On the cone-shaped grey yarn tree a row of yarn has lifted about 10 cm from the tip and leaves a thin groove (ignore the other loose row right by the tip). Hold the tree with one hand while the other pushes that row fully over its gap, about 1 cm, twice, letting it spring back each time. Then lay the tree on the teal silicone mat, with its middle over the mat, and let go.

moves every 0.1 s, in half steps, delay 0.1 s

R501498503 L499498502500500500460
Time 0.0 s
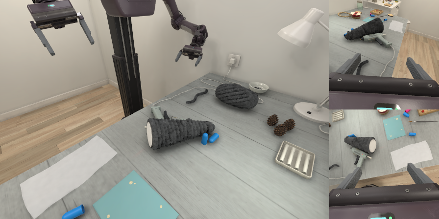C535 R428526375542583463422512438110e356431451 L531568463455537419411492546110e529527585

R518504499499492502500 L499496487503498499460
R544514495498482504500 L498492464506494496460
R564524488498472504500 L499486441509492495500
R576530485498466504500 L499484426511490494460
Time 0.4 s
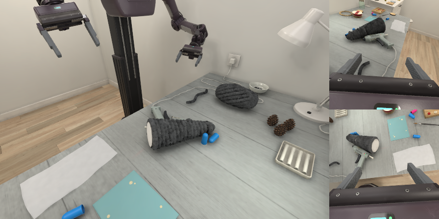C535 R437529373545583468431510428110e357435442 L531566456458542419410492542091e529529579

R581532484498466506500 L497482420513490495460
R582530487496466505500 L496482422514490493460
R581528489496464505500 L497480425512488492460e505514426
R581528489498464506500 L497480425511488494460e503512421
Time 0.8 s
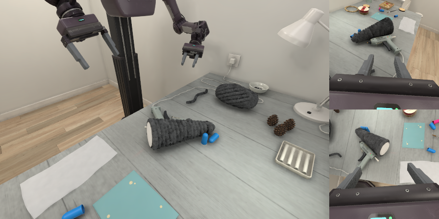C535 R453535369549584478449506414110e361445428 L530563439466551421407492535041e532532568

R579530488498464506500 L497480425512488492466e507504416
R580530486498464506500 L498480423514490493500e509498413
R579530488498466506500e587636450 L498482423513490495500
R583530490498464506500e601600456 L498482423511488494500
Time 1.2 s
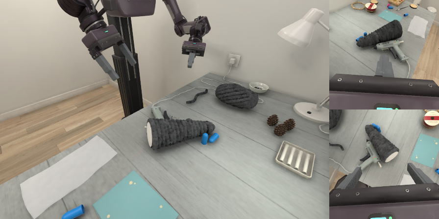C535 R473543365550586492478503403110e376481412 L530559419476561424403494526000e533533545

R583530490496464505500 L497480425512488492500
R582530491496464505500 L496478427512490492500
R580528491498464506500 L496478427512490492500
R578528490498464506500e619498470 L496480427514488493500
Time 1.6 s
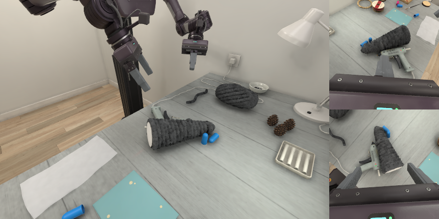C535 R491551362547588504506502400110e400492404 L529555402486569429401498517000e533527526

R572526489496468505500e609474475 L498482434511490494500
R557520489496474505500e599466481 L498484449509492495500
R535510495497484503500e572476489 L498488473
R513500501497494501500 L499492493
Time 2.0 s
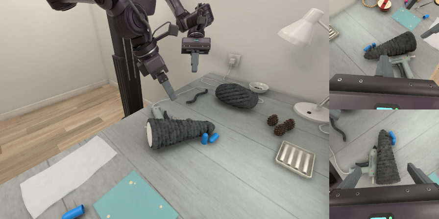C535 R504556359542590512526501403110e417488400 L529552390492574434401500511000e532521513

hold
hold
L500500504500498500500
L501500503
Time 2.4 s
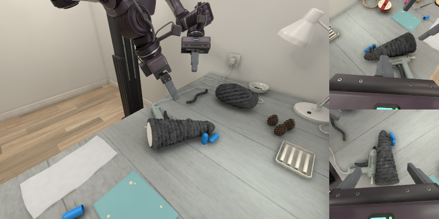C535 R504556359542590512527500404110e420486400 L529552389493574433401500510000e532520512

L501498503500500500500
R501498507
hold
hold
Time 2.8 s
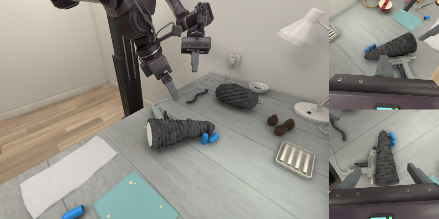C535 R505556359542590512527500404110e420486400 L529552389493574434401500510000e532520512

hold
hold
R500500504 L501500503
R500506504e513508501 L500508504e498506495
R498520504e511522500 L498520504e498520495
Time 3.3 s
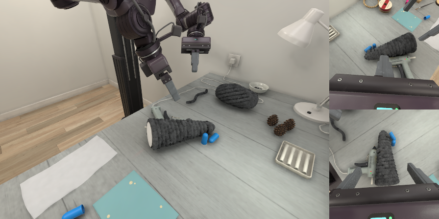C535 R505556359542590512527500404110e420487400 L529552389493574433401500510000e531521512

R498534504e511534500 L498534504e499532493
R498544504e511542500 L499544502e500536496
R500546504e513542501 L501548503e500536496
R500542504e513540501 L500542504e502536496
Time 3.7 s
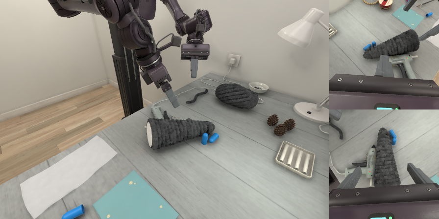C535 R504565359542590512527500404110e420496400 L529561389493574434401500511000e531529512

R500538504e511540500 L500538504e500536496
R498538504e511538500 L500536504e501536494
R498536504e511538500 L498536504e501536494
R498536504e511540500 L499536502e501536494
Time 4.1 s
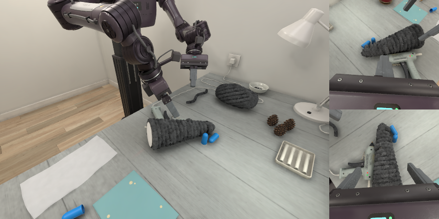C535 R505575359542590512527500404110e420505400 L529571389493574434401500510000e531539512

R498538504e511540500 L499538502e501536494
R500538504e511540500 L501538503e501536494
R500534504e509538499 L500534504e501536494
R500524504e509536499 L500524504e499534493
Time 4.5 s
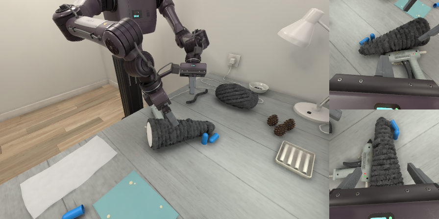C535 R504582359542590512527500404110e420512400 L529579389493574434401500510000e531545512

R498510504 L500510504e499518493
hold
hold
hold
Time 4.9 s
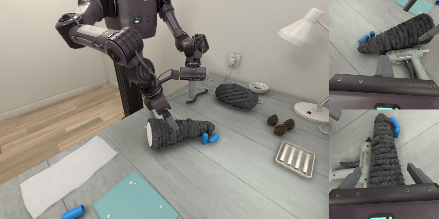C535 R505586359542590511527500404110e420516400 L529582389493574433401500510000e531550512

hold
R507516505 L499512491
R514530508e523500501 L498524480
R518538508 L496528474
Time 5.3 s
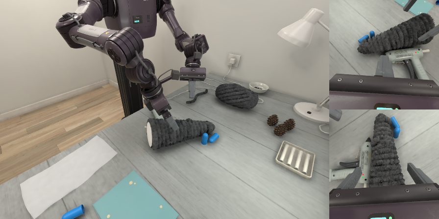C535 R506588360542590512527500404110e422517400 L529584388493574434401500510000e531549510

R517534505 L496528474
R516536509 L497528477
R516534509500500500466 L495528476
R514534508 L495528476
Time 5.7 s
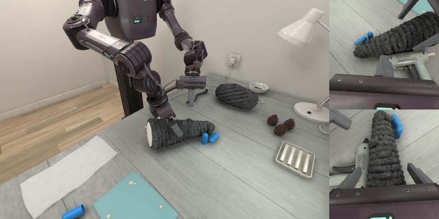C535 R509596360542590512527500404110e425519401 L528590382493575434401500511000e529547506

R512528507 L495528476
R506516507 L498524480
R501506507 L497518486e493472471
L499508493
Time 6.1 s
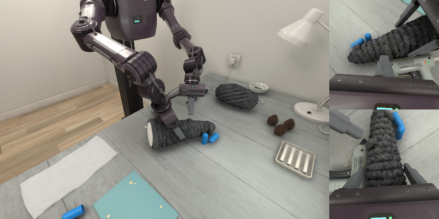C535 R512601361542590512527500404089e430520402 L527597376493574434401500511000e526541499

hold
hold
L500500504
hold
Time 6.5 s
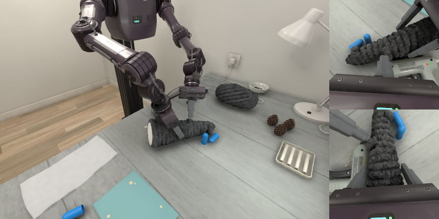C535 R512602361542590512527500404079e430520402 L527598375493574433401500510000e526541498

L494502499
R500502504498500499497 L486502492
L483502488
L484504491
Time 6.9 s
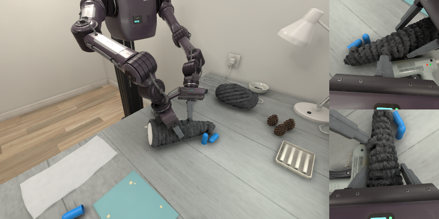C535 R512602361542590512527500404077e430521402 L525599373493574433401500510000e525540497

L488504493
L492502494e492476479
R500502504500500500500 L493502497e493478482
Le492486488
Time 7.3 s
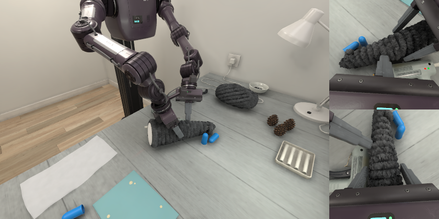C535 R512602361542590511526500404076e430521402 L523599371494574433401500510000e523537494

R501500507
L495502502
L499500508
L507498514
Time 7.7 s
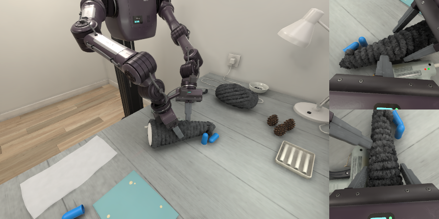C535 R512602361542590511526500403076e429521402 L523599371494574433401500510000e524537494

L516494520
L519492521
R499500506 L514494517
L507496509
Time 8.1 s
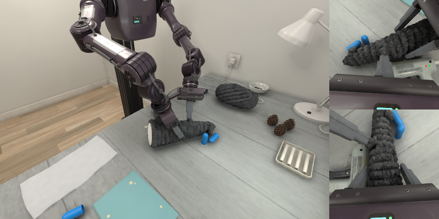C535 R512602361542590511526499404076e429521402 L526598374493574433401500510000e528539498

L495500502
L489502495
R499500506 L484502491
L484504491
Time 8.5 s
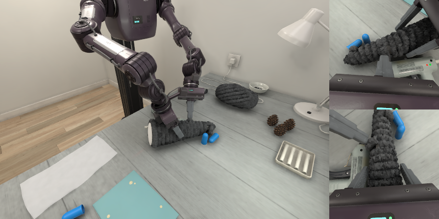C535 R512602361542590511526500404076e429521402 L525599374493574434401500510000e527539497

L488504493
L491502496
L494500499
hold
